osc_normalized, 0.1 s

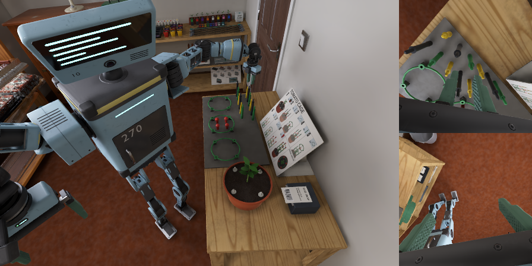R 383 -376 542, 0 0 -100, 0 -100 0, 110. L 93 802 199, 0 -1 -100, 98 -19 0, 26. Base. Camera 730 -242 973, -53 45 -72, 71 70 -9

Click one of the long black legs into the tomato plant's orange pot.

[0.000, 0.000, 0.000, 0.000, 0.000, 0.000, -1.00, -0.010, 0.022, -0.046, 0.000, 0.000, 0.000, 0.53, 0.000, 0.000, 0.000]
